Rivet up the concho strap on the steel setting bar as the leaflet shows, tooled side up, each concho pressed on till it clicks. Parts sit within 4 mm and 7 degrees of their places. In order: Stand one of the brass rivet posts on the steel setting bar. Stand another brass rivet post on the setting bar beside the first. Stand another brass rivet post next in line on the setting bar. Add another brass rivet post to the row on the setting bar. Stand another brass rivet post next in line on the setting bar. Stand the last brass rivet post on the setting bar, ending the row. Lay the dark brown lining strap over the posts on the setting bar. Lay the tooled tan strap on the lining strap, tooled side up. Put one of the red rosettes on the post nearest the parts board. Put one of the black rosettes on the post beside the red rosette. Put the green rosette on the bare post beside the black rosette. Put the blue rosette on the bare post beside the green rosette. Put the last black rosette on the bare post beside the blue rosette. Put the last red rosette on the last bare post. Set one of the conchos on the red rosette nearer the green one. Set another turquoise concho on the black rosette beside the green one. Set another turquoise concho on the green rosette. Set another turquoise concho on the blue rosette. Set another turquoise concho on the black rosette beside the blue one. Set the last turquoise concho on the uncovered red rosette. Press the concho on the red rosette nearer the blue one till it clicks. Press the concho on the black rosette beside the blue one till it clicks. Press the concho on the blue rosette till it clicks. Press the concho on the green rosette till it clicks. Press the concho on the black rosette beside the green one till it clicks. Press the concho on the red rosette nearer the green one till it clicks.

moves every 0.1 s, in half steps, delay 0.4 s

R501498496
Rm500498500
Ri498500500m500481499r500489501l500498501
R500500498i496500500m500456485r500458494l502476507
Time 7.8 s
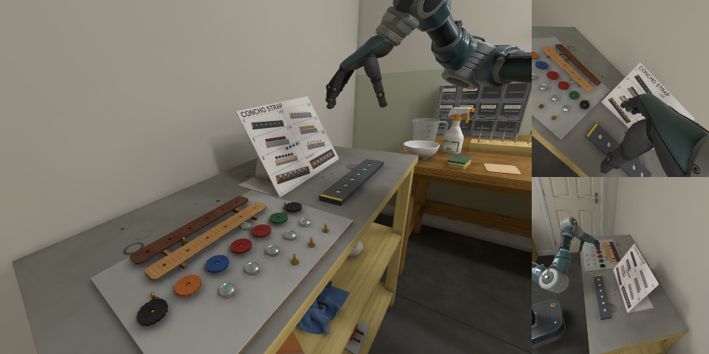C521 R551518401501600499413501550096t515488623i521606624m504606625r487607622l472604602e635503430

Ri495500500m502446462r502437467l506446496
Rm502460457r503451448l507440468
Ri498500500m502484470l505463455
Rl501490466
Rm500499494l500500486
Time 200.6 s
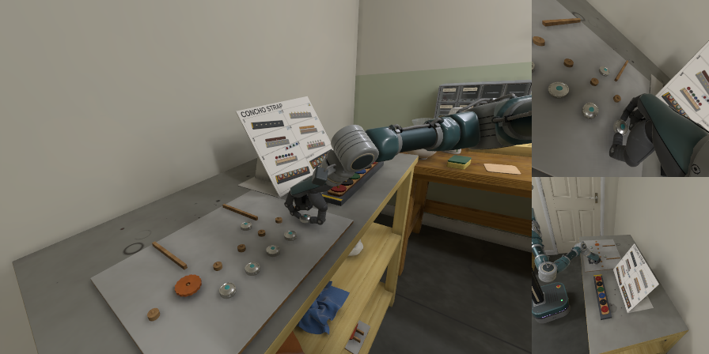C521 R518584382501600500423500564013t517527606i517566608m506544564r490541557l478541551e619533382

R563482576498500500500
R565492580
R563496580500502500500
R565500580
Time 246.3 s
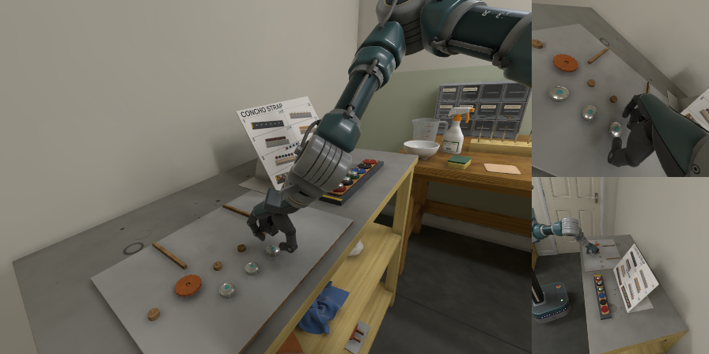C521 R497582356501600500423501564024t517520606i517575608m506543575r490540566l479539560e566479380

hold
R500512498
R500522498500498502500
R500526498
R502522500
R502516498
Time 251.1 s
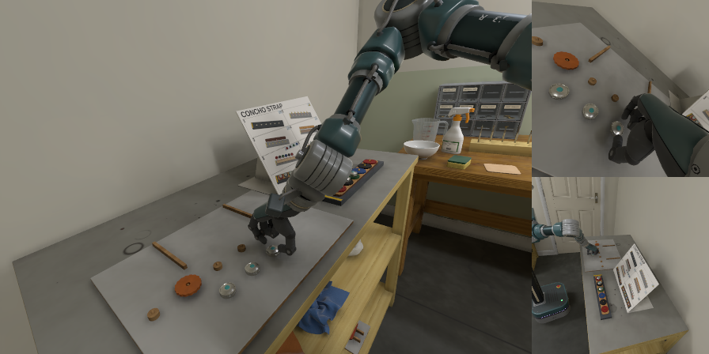C521 R497583356500600500423500563020t517522606i517571607m506543573r491540564l479539558e566481381

hold
hold
hold
R499512496500502500500
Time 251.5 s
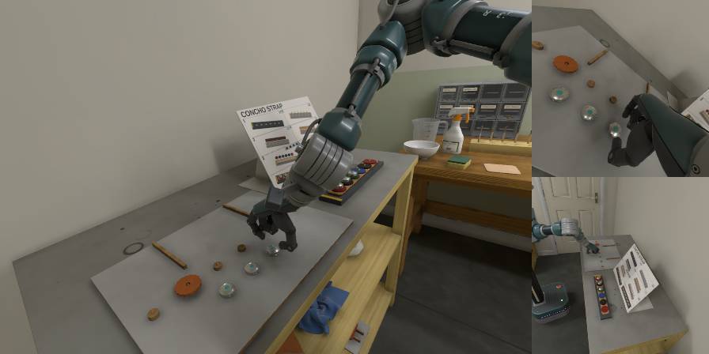C521 R497582356500600500423500563024t517519607i516574607m506543574r490540566l479539559e567479380

R499522496
R500526498
R502522498
R502518498
R500510498
R500506498
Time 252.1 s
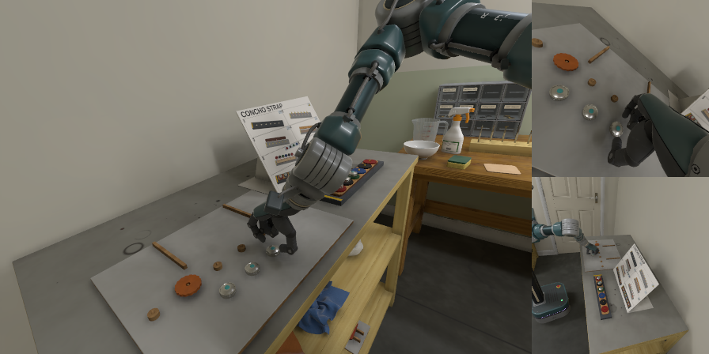C521 R497584356500600499423500564024t517519607i516574607m506543574r490540566l479539560e566481380

hold
Ri500500501
hold
hold
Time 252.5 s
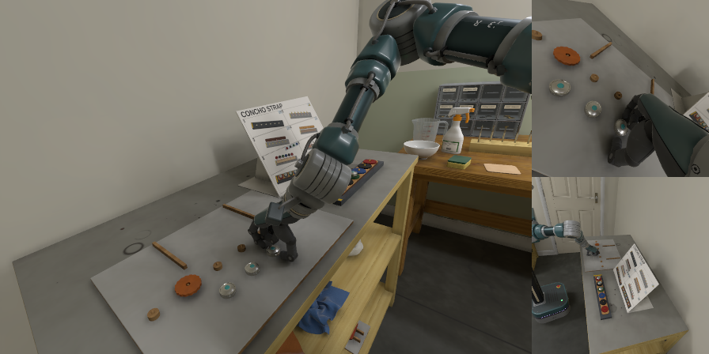C521 R497588356500600499423500564024t516519607i516574607m506543574r490540566l479539560e564484381

Rt500504500i500496501
hold
Ri501495500
Ri501495500
Rt501503500
Rt501503500i500495500
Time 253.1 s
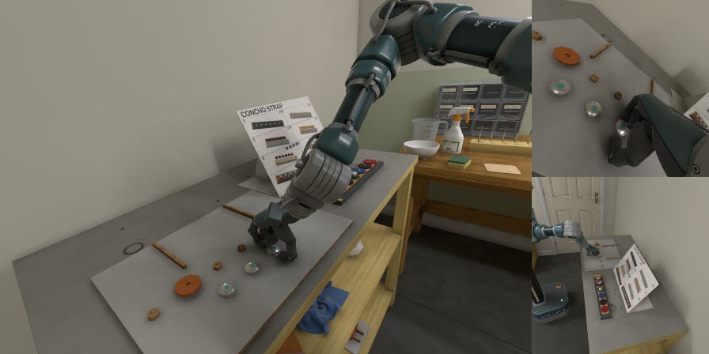C521 R496588356500600500423500564022t516521606i517573607m506543574r490540566l479539560e564484381

Rt501503500i500496500
Rt501503500i500496500
Rt500499500i500500501
Rt500502499i500498499m500500499r500500499l500500499
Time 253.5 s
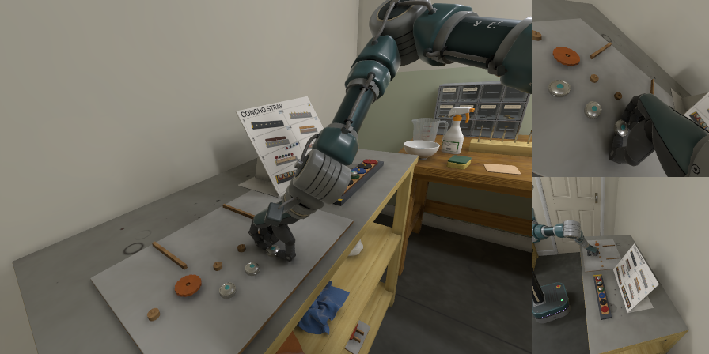C521 R496588356500600499423500564017t516524606i517568607m506543574r490540566l479539560e564484381

Rt501504499i501496499m500500497r500500497l501500497
Rt501506498i501495498
Rm500500497r500500497l501501497
Ri501493498m500500497r500500497l501500497
Rt500505499m500500497l500500498
Rm500500497r500500497l500500498
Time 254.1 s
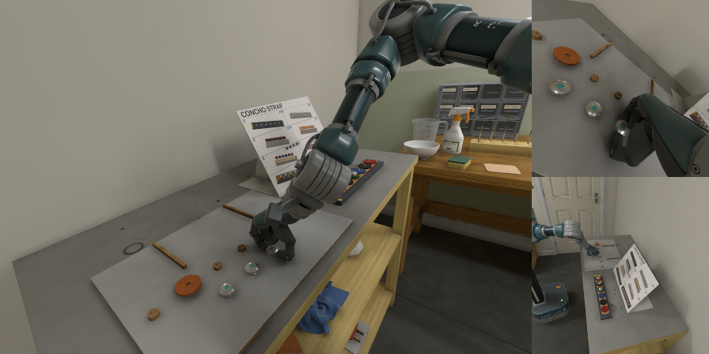C521 R496588356500600499423500564014t517526606i518566607m506544572r490540564l479539558e564484381

hold
R502498498m500500497r500501497l500501498
R502492498
R502480498m500500497l500501498
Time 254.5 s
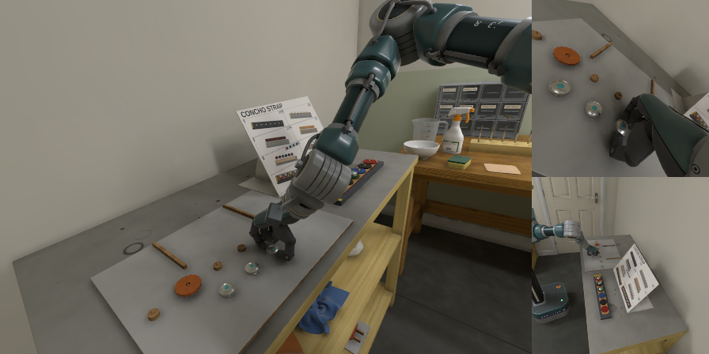C521 R496588356500600499423500564013t517527606i518566607m506544568r490540561l479539555e564484381

R502468498m500501498r500501499
R503456496
R504440497
R516438516m500501499r499501499l500501499
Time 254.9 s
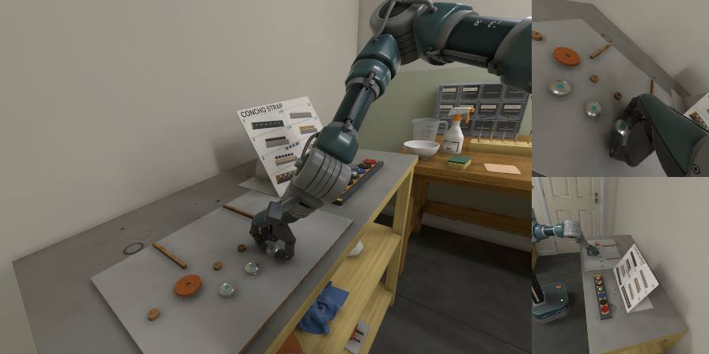C521 R496587356500600499423500564013t517527607i518566608m506544565r490541558l478540552e565484381

R540448545
R560468571
R567484580e619510516
R569496581500500498500e616520511
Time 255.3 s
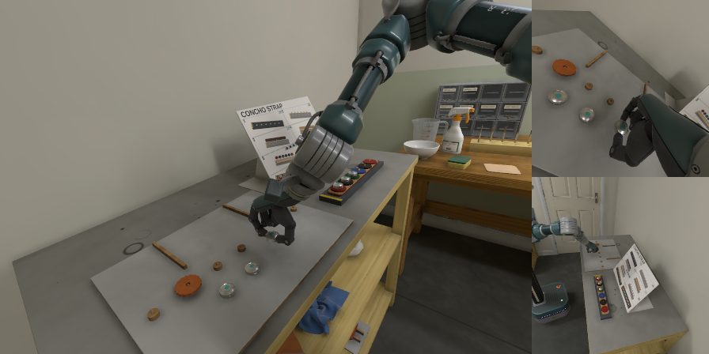C521 R497577357500600500423500564013t517527607i518566608m506545563r490542557l478541551e569478380

R567498582
R567500580
R565500576
R562500574e593536486
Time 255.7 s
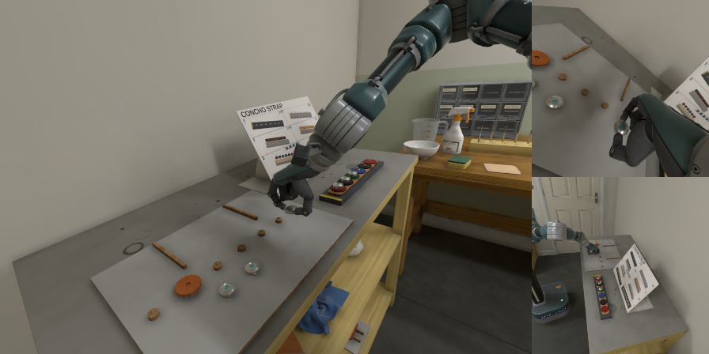C521 R510571372500600499423500564014t517527607i518566608m506545562r490542556l478542551e591476383

R562500574e566500477
R565500578e540458470
R567498582
R572498585
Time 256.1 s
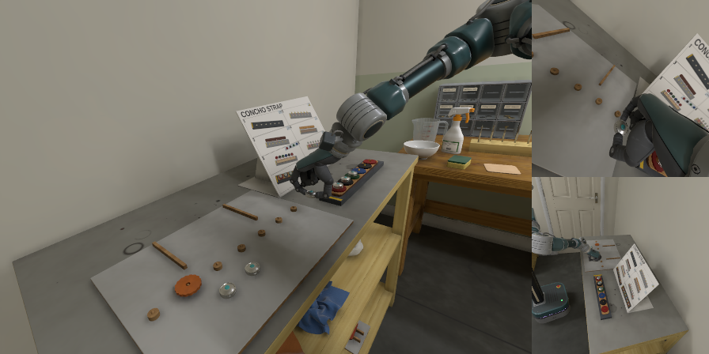C521 R524571389500600499423501564014t517527607i518566608m506545562r490542556l478542551e615484383

R572498585
R570498583
R565498576502502500500e487472492
R558496571e532526500
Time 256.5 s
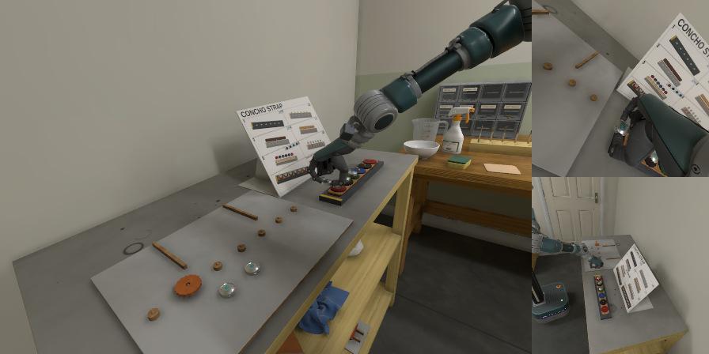C521 R537571406501600500423501564014t517527607i518566608m506545562r490542556l478542551e625479377

R560498573e567566503
R565502576e567582505
R565504578e551582507
R563508578e531570508
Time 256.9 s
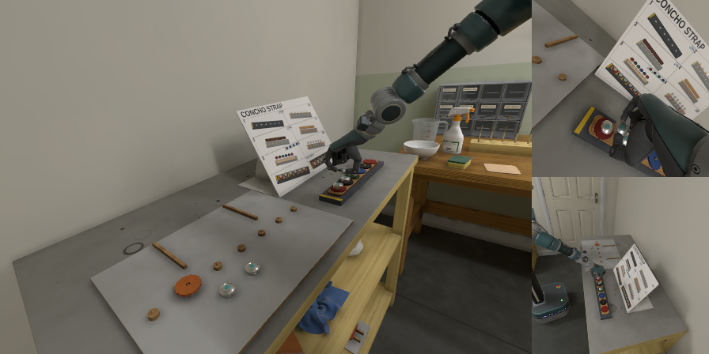C521 R552571424501600500424501565014t517527607i518566608m506545562r490542556l478542551e622468373

R555514567
R543522553
R527528533
R512530515
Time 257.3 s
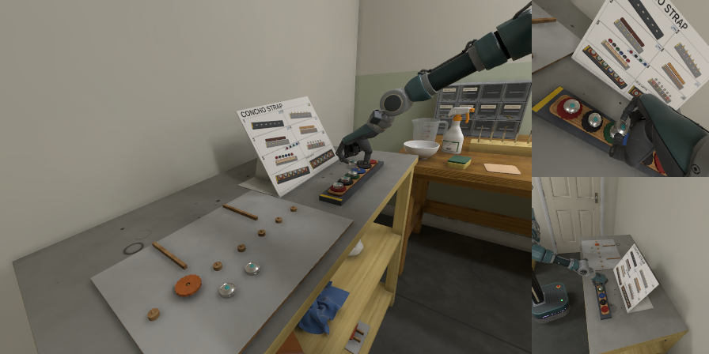C521 R566571441500600500424500565014t517527607i518566608m506545562r490542556l478542551e635482373

R504524501
R499516496
R499508496
hold
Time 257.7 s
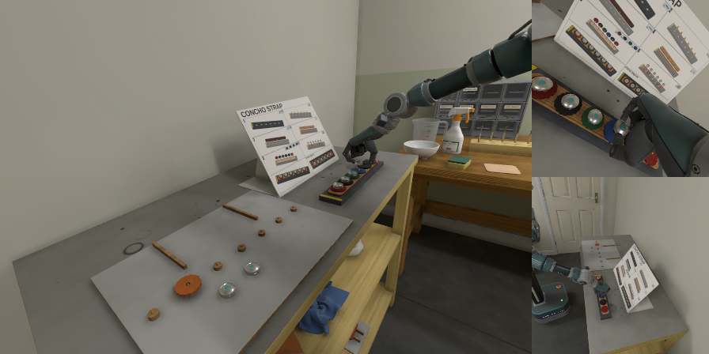C521 R574576451501600500424501565014t517527607i518566608m506545562r490542556l478542551e637492375

hold
R502498498500498500500
hold
hold
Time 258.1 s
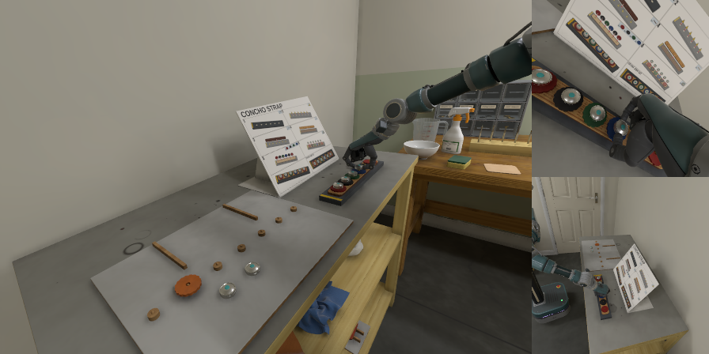C521 R574580451501600500424501565014t517527607i518566608m506545562r490542556l478542551e636494376

R498498498
R498500500
R500502500
R500504498
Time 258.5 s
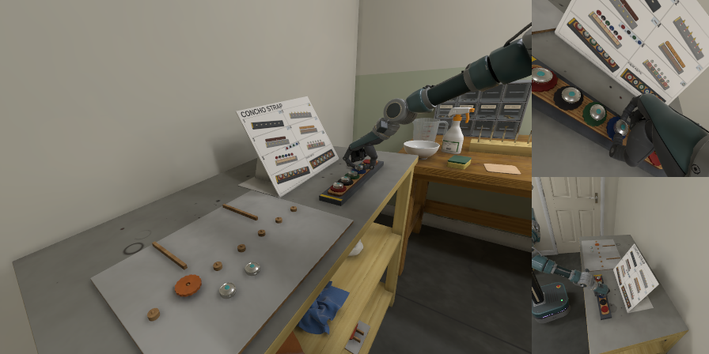C521 R574580451501600500423501564014t517527607i518566608m506545562r490542556l478542551e636495376

R499504496
R499504496
R499504496
hold
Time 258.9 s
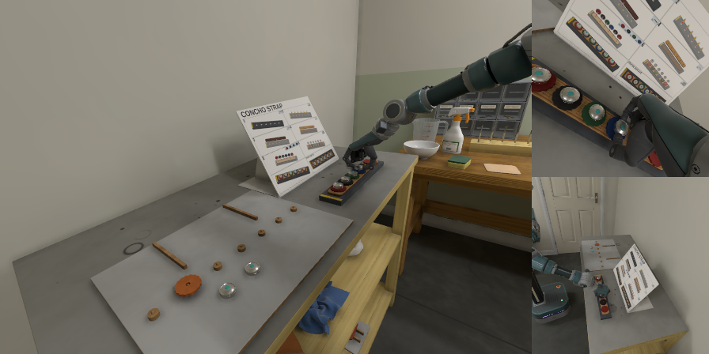C521 R574580451501600500423501564014t517527607i518566608m506545562r490542556l478542551e636495376

hold
Rt500502499i501496499
Rt500500501i500499500
Rt500499500i500501500
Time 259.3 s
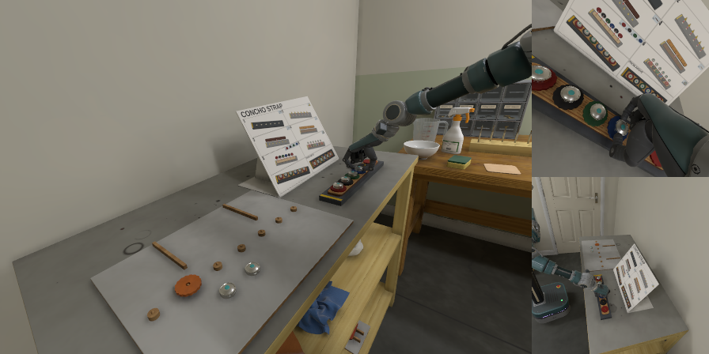C521 R574581451501600500423501564014t517527607i518566608m506545562r490542556l478542551e636496377

Rt500498500i500502500
Rt500497500i500502500
Rt499497500i499503500
Rt499493500i499508500m500499504r500500503l500499503
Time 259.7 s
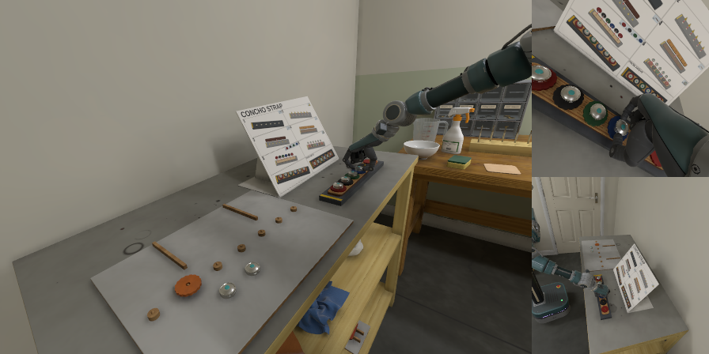C521 R574581451501600500423501564014t517526607i518566608m506545562r490542556l478542551e636496377

Ri498508500m500498507r500499504
Rt500497500i499507500m500498507r500498507l501498506
Rt500501500i499504500m500500506l501499503
R500492498i500499500m500500505r500500504l501498503
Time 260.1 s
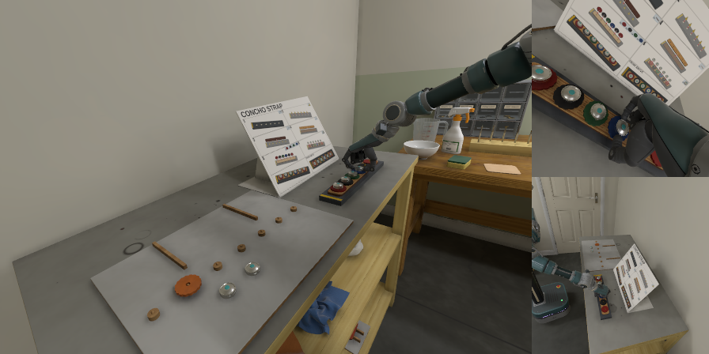C521 R574582451501600500423501564019t517523607i517569607m506545563r490542556l478542551e636496377

R499480496r500500502l501499503
R499466496i500497500r500500502
R499454496r500500502
R490448483
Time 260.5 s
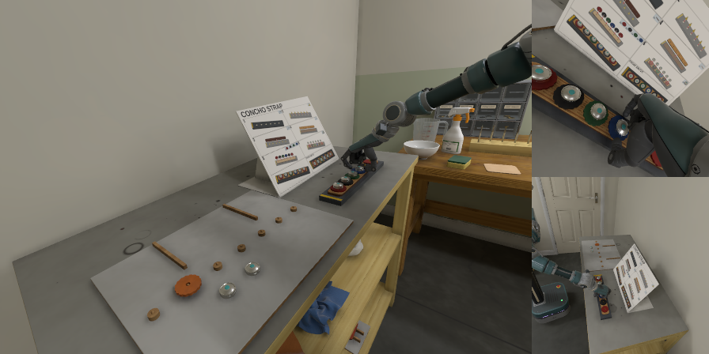C521 R574582451501600500423501564026t516519607i516577607m506543571r490540563l478540556e636496377

R468446456
R448458430
R438476415e483442490
R434492412500502500500
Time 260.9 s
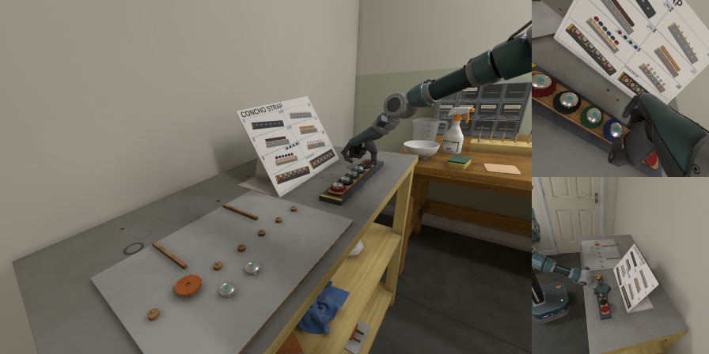C521 R574574451501600500423501564024t516520607i516574607m506543574r490540566l479539559e637493375

R432498412
R434498414
R436498416e439446500
R434500414496500501500e477492507
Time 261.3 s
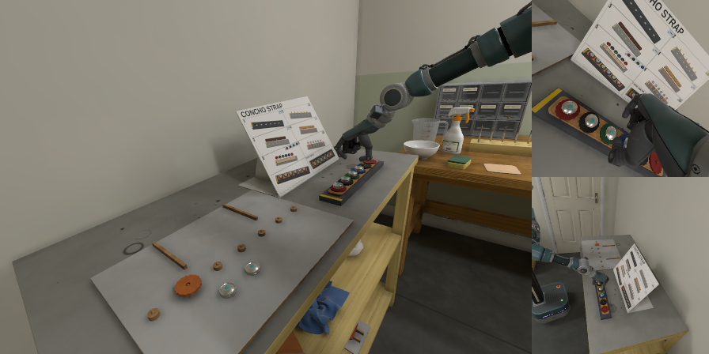C521 R563568437501600501423501564024t516520607i516574607m506543574r490540566l479539559e636482372

R431500410e510536517
R431500410498500502500e513554522
R432498412e502556528
R431500410e486558532
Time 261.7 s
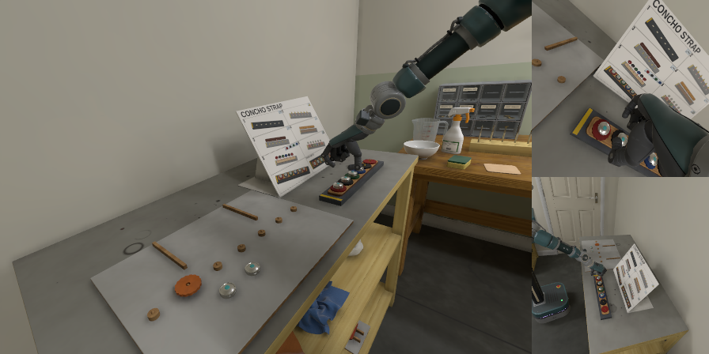C521 R548567420502600501423501564024t516520607i516574607m506543574r490540566l479539559e623466372

R431498410e474558534
R432498412e452536531
R432498414e422496523
R432498412
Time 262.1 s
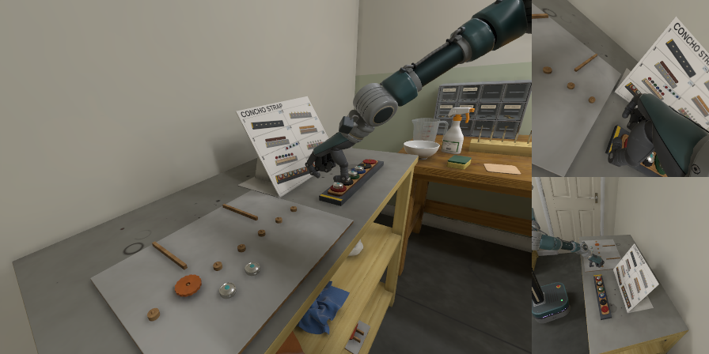C521 R533568402501600499423501564024t516520607i516574607m506543574r490540566l479539559e624476376

R432498412
R432496412500500502500
R432498412
R432498412
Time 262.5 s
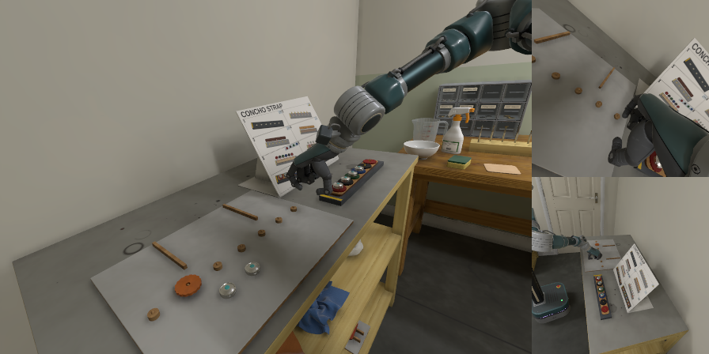C521 R519568384501600499424501565024t516520607i516574607m506543574r490540566l479539559e613482382

R432500412
R432502412
R434512414e396516476
R444524427e408530478
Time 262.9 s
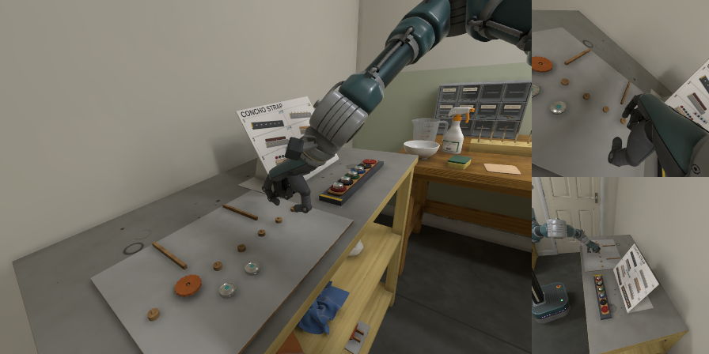C521 R504568366501600499423501564024t516520607i516574607m506543574r490540566l479539559e589473382

R466542454e431536485
R483550478e457540496
R495544493e476540505
R499532496e489530508
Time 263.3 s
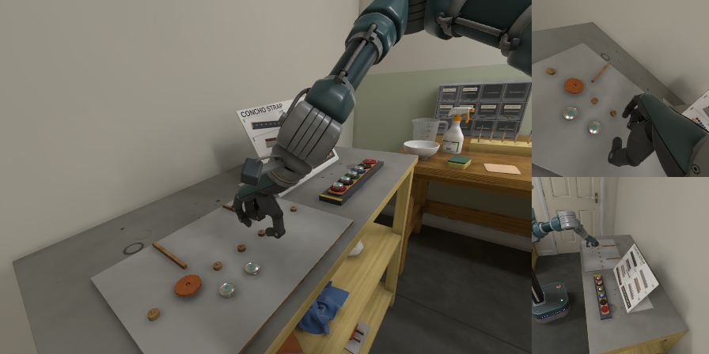C521 R489570348501600499423501564024t516520607i516574607m506543574r490540566l479539559e565471376

R502518498e495520505
R502512498e496514503
Re498508502
R502502498
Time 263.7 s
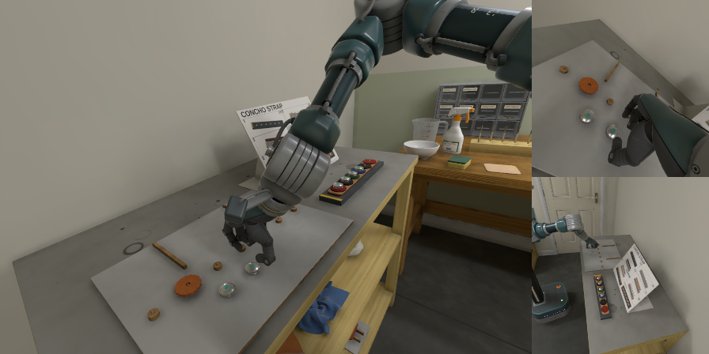C521 R486579344500600499423501564024t516520607i516574607m506543574r490540566l479539559e554479374

R502500498502500500500
hold
hold
hold
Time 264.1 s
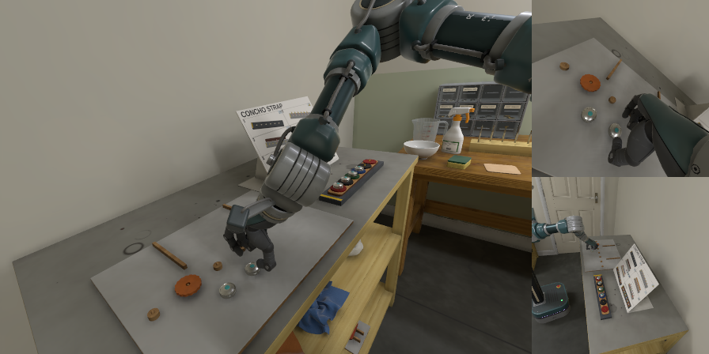C521 R486581344500600499423501564024t516520607i516574607m506543574r490540566l479539559e553482375

R504506501500498500500
R504508501
hold
hold
hold
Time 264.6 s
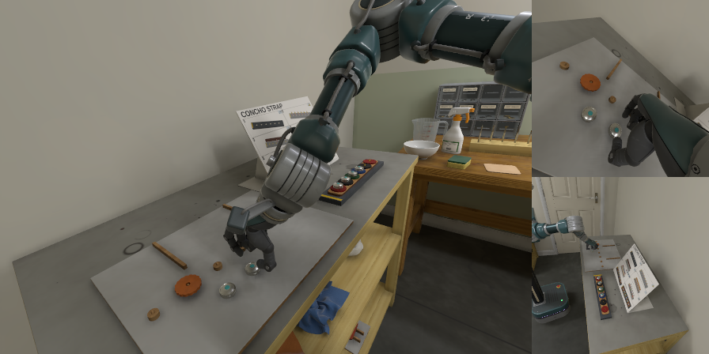C521 R486582344500600499423501564024t516520607i516574607m506543574r490540566l479539559e553482375

R501504496500484500500
R501506496500470500500
R502508498500462502500
R502508498500462502500
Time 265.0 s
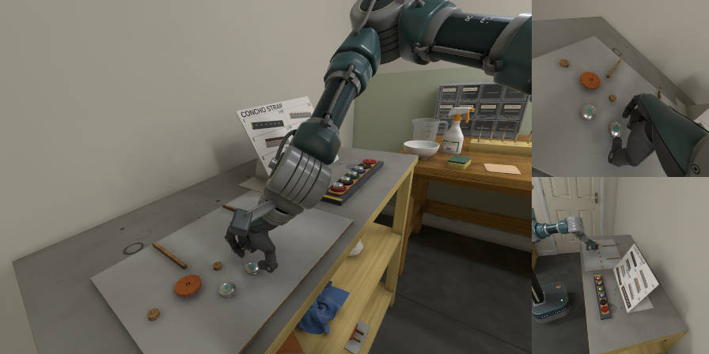C521 R487583344500600499423501564024t516520607i516574607m506543574r490540566l479539559e553482375

R501508496500462500500
R499508496500462500500
R500512498500466500500
R502516500500472500500
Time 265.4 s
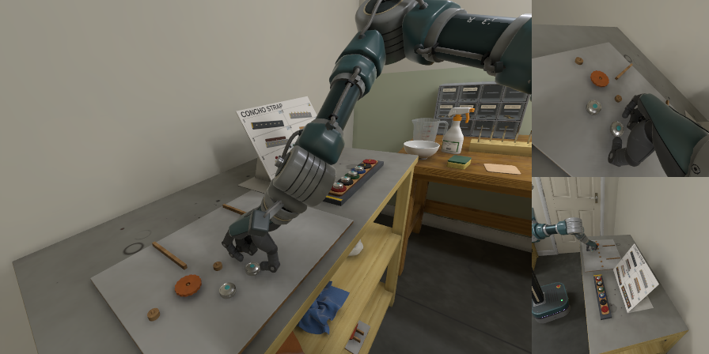C521 R487584344500600499411500546024t516520607i516574607m506543574r490540566l479539559e556483377

R502514498500484500500
R501508496
R501504496
R501506496498500500500t501500500
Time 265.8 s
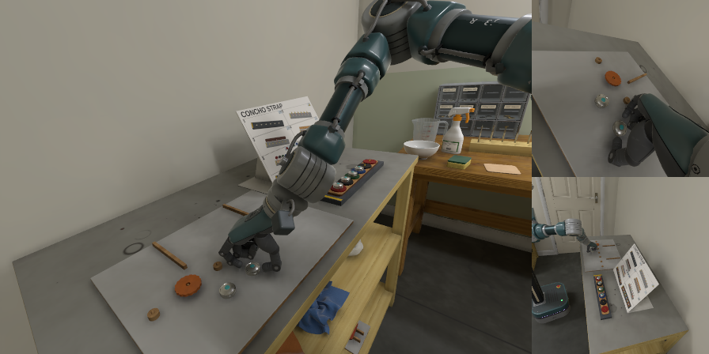C521 R487587344500600499402500522024t516520607i516574607m506543574r490540566l479539559e560483379

hold
Rt501500500
Ri500500501
hold
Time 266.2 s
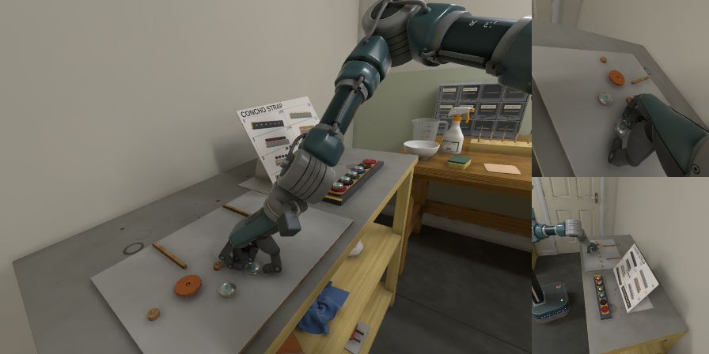C521 R487588344500600499401500517024t516520606i516574607m506543574r490540566l479539559e560484379

Rt501502500i500498501
R501504496t501504500i501496501
hold
Ri500495500
Rt500503500
Ri500495500
Rt500503501i500496501
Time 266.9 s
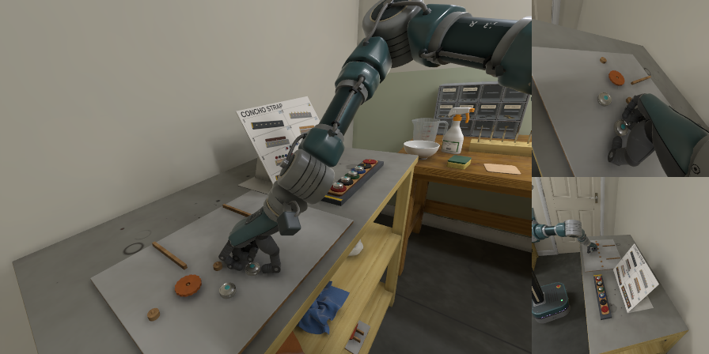C521 R486588344499600499401500517021t517522606i517573607m506543574r490540566l479539559e561484380

R502504498i501496501
Rt501503500i501496500
Rt501504500i501495500
Rt501501500i500499500
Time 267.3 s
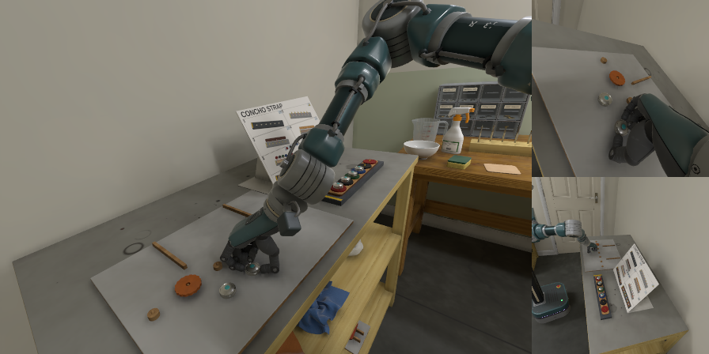C521 R486588344500600499401500517016t516524606i517568607m506543574r490540566l479539559e560484380

Rt500502499i500498499r500500499
Rt500505498i500496498m500500497r500500497l500501498
Rt501506498i501494498l501500497
Rm500500497r500500497l501500497
Rm500500497r500500497l501500498
Rm500500497r500500497l500500498
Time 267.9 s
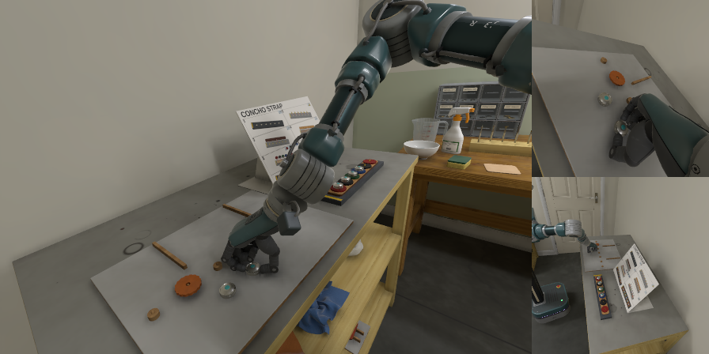C521 R486588344500600499401500516014t517525606i518566607m506543574r490540566l479539559e560484379

hold
Rm500500497r500501497l500500498
hold
R502496498m500500497r500501497l500501498
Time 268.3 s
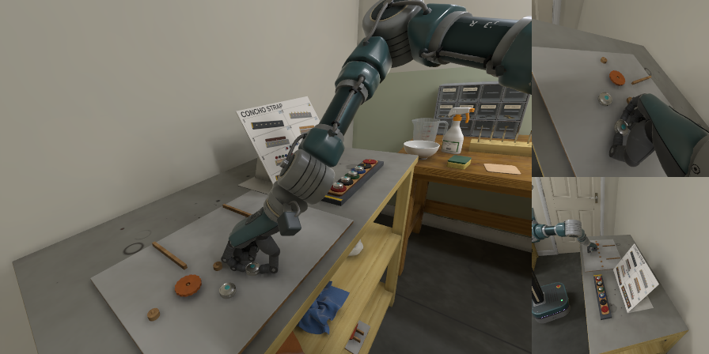C521 R486588344500600499401500516013t517527606i518566607m506543570r490540562l479539556e560484379

R502488498
R502474498i501493497m500501498r500501498l500501499
R502462498
R504444497
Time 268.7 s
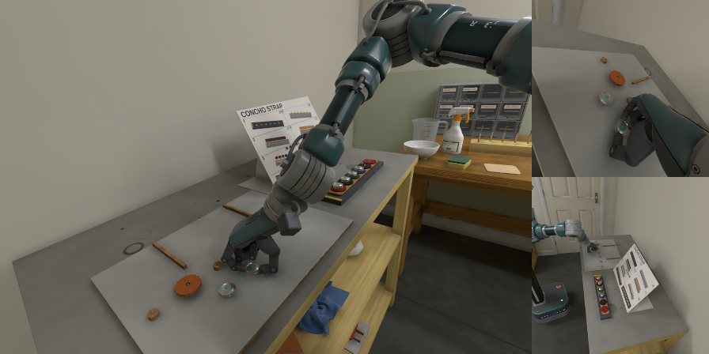C521 R486588344500600499401500516013t517527606i518566607m506543566r490541559l479539553e560484379

R509434505m500501499r500501499l500501499
R531442532500504500500e568466507
R555460563500506500500e598486521
R571480581500510500500e608498524
